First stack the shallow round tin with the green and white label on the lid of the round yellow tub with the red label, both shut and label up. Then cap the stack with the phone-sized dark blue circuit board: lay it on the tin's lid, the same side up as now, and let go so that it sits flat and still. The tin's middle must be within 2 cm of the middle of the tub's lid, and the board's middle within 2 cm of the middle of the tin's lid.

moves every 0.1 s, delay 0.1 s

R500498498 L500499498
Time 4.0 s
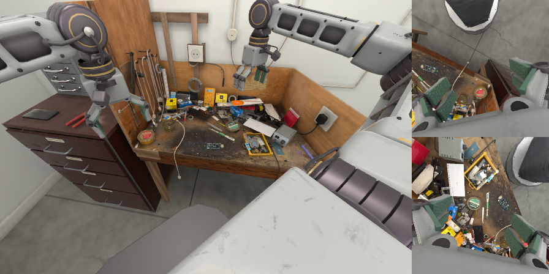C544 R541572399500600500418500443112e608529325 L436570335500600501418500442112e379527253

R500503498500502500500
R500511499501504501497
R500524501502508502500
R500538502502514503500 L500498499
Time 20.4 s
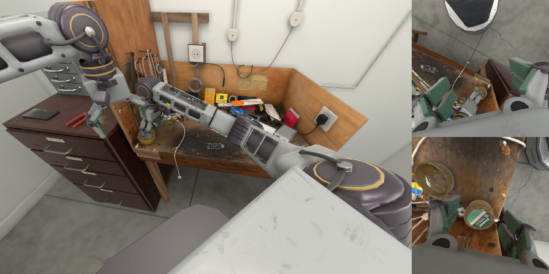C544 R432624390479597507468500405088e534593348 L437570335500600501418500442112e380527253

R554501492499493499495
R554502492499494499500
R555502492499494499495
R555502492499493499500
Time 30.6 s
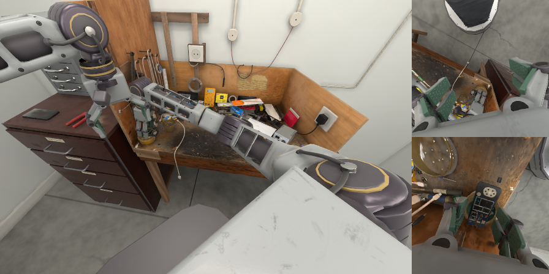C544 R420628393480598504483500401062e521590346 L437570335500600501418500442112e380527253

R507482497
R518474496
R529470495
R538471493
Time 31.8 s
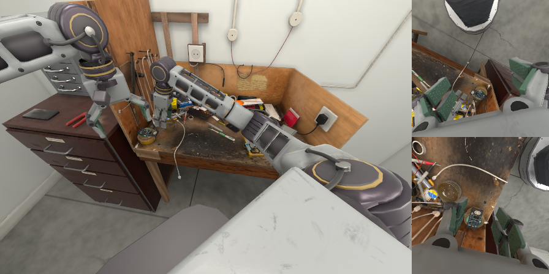C544 R447608388479598504483500401062e545590350 L437570335500600501418500442112e379527253

hold
R501498499
hold
hold
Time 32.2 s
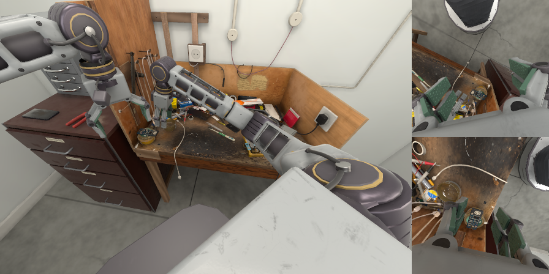C544 R447608388479598504483500401062e545590350 L437570335500600501418500442112e379527253

hold
hold
hold
hold
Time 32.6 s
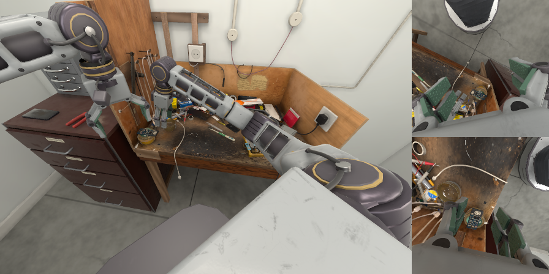C544 R447608388479598504483500401062e545590350 L437570335500600501418500442112e379527253

hold
hold
hold
hold
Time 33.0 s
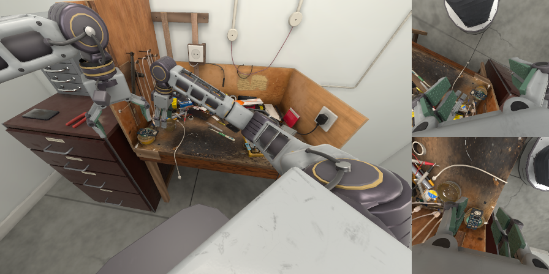C544 R447608388479598504483500401062e545590350 L437570335500600501418500442112e379527253

done
